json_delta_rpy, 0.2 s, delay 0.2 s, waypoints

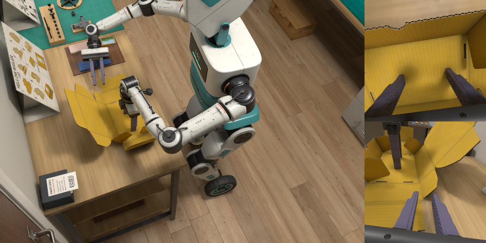R 546 -222 44, 11 90 -42, 99 -12 1, 30. L 453 11 16, 8 1 -100, -11 99 0, 90. Base. Camera 552 903 1424, -20 -49 -85, -95 30 5

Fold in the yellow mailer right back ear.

{"right": {"position": {"x": 67.8, "y": 27.8, "z": -16.2}, "rotation": {"roll": -0.2, "pitch": 0.1, "yaw": -0.7}}, "left": {"position": {"x": -0.7, "y": 0.6, "z": -11.6}, "rotation": {"roll": 0.1, "pitch": 0.3, "yaw": -0.6}}, "base": {"forward": -0.1, "left": 0.1, "turn_left": 0.1}}
